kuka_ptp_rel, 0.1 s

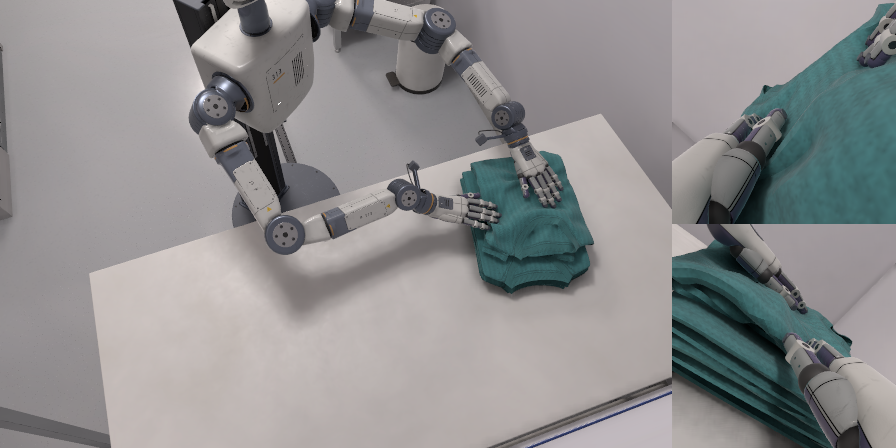R joints 60 23 -75 85 23 -41 47, 672 17 25, 33 17 -93, 80 46 37, 29, tips 55 104 74, 27 144 97, 3 152 105, -17 145 97, -40 123 85. L joints 71 33 -85 55 107 -19 -29, 784 194 26, 33 -21 -92, -79 47 -39, 28, tips 57 -104 74, 27 -143 96, 5 -151 106, -17 -144 99, -40 -123 85. Torso joints 635. Base. Camera 810 -722 1333, -29 37 -89, 83 56 -4

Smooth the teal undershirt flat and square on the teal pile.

R: PTP_REL {A1 0.10, A2 0.19, A3 -0.02, A4 -0.23, A5 0.38, A6 0.34, A7 -0.29}
R: GRIP(27.0)
R: SET_middle({middle_x 1.1, middle_y -1.2, middle_z 1.4})
L: PTP_REL {A1 0.04, A2 -0.49, A3 0.13, A4 -0.58, A5 0.00, A6 -0.15, A7 -0.12}
L: GRIP(27.1)
L: SET_thumb({thumb_x -1.5, thumb_y -0.3, thumb_z 0.0})
L: SET_middle({middle_x -0.3, middle_y -0.7, middle_z -1.2})
